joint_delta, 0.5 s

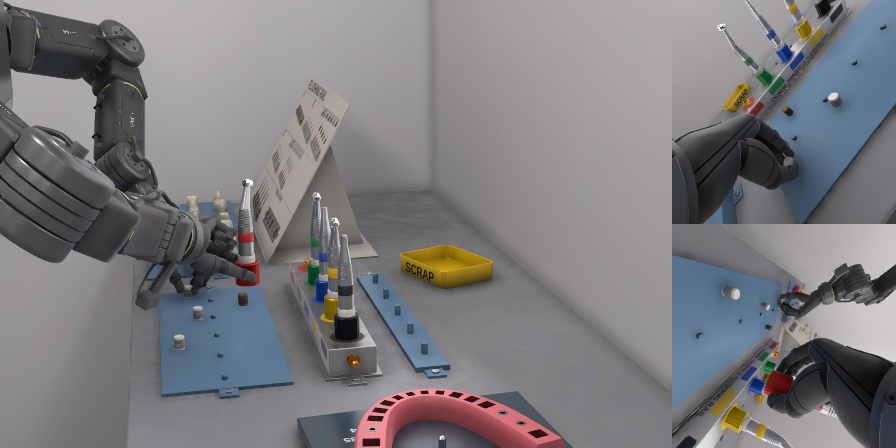R joints 60 60 -102 132 -17 -25 8, 421 -72 108, 84 18 -51, -21 98 1, 26, tips 13 22 104, 20 60 105, 5 60 105, -9 36 47, -18 35 43. L joints 78 57 -130 136 4 -63 99, 352 173 19, 0 1 -100, -98 22 0, 9, tips 13 -27 104, 18 -49 106, 3 -48 105, -11 -43 102, -24 -44 92. Torso joints 809. Base. Camera 329 -1433 514, 15 96 -25, 99 -16 -3

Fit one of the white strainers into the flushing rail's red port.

R500500500501499500500485t501520494i499491498m499490496r500500500l500500500 L499534547537542484449491t501493498i500504499m500503499r500499500l500499500 B500500500
